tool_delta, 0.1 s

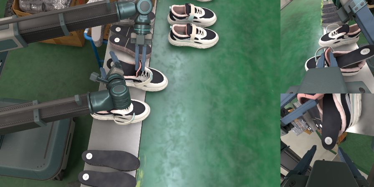R -135 940 482, -29 52 81, -53 62 -58, 70. L -4 965 469, -6 62 -78, -99 6 12, 14. Camera 1087, 0 94 35, 100 0 0

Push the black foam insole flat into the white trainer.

R490499501509505497492 L500500500500500500496
